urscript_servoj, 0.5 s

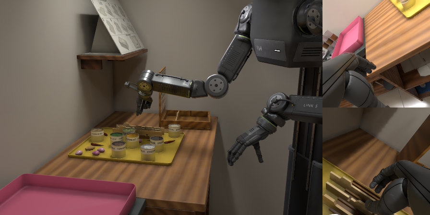R joints 25 -5 30 79 -52 -81 89, 502 -443 120, 24 -10 -96, -39 -92 0, 20, tips 12 23 104, 20 56 105, 5 56 105, -8 34 56, -18 33 50. L joints -7 54 -59 135 -16 -67 68, 268 150 102, 0 0 -100, -98 18 0, 81, tips 13 10 103, 18 -89 104, 3 -90 105, -11 -90 102, -24 -88 86. Torso joints 931. Base. Camera 770 1065 521, -23 -94 -24, -97 24 0
servoj([0.4401, -0.0869, 0.5310, 1.3729, -0.9098, -1.4089, 1.5606]) # right
rq_move(192) # right
set_thumb([0.012, 0.023, 0.104]) # right
set_index([0.020, 0.056, 0.105]) # right
set_middle([0.005, 0.056, 0.105]) # right
set_ring([-0.008, 0.034, 0.056]) # right
set_little([-0.018, 0.033, 0.050]) # right
servoj([-0.1203, 0.9352, -1.0222, 2.3551, -0.2786, -1.1630, 1.1840]) # left
rq_move(0) # left
set_thumb([0.013, 0.010, 0.103]) # left
set_index([0.018, -0.089, 0.104]) # left
set_middle([0.003, -0.090, 0.105]) # left
set_ring([-0.011, -0.090, 0.102]) # left
set_little([-0.024, -0.088, 0.086]) # left
set_torso([0.931])
set_base([0.000, 0.000, 0.0000])

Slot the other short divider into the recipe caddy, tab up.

servoj([0.4538, -0.0582, 0.5209, 1.2838, -0.9133, -1.4077, 1.6484]) # right
set_index([0.020, 0.055, 0.105]) # right
set_middle([0.005, 0.055, 0.105]) # right
